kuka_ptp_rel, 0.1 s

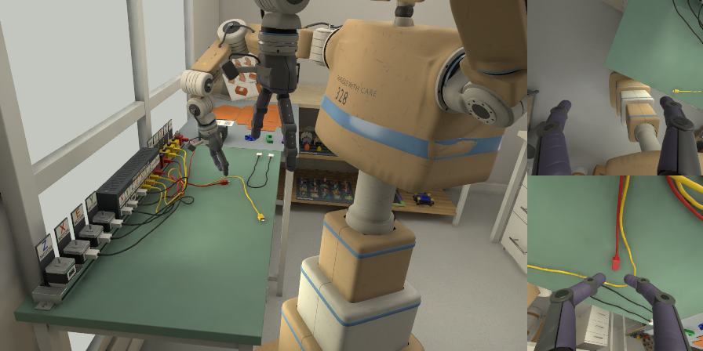R joints 95 49 -129 92 -69 12 -147, 290 -425 58, -30 -4 -95, 13 -99 0, 26, tips 0 -22 146, 0 21 147. L joints 140 13 -119 97 -69 45 -100, 377 161 363, 0 0 -100, 0 -100 0, 126, tips 0 75 146, 0 -74 147. Torso joints 555. Base. Camera 623 712 583, -36 -84 -42, -93 37 5

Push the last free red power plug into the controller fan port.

R: PTP_REL {A1 -1.69, A2 -0.63, A3 -0.04, A4 -1.64, A5 1.26, A6 -0.08, A7 -0.07}
R: GRIP(26.0)
